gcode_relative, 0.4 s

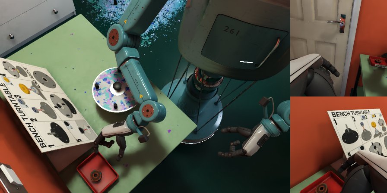R 540 -302 113, 71 -1 -71, -2 -100 0, 43, tips 15 7 124, 15 87 125, 6 43 74. L 390 59 152, 3 -71 -71, -100 -3 0, 43, tips 15 -7 124, 15 -87 126, 7 -44 74. Base. Camera 644 -170 899, -40 -9 -91, -30 95 4

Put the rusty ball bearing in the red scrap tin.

T1 G91 G1 X-24.6 Y-11.1 Z15.8 A0.0 B-0.1 C2.8 S43.0
T2 G91 G1 X0.0 Y0.0 Z0.0 A0.0 B0.0 C0.0 S43.0
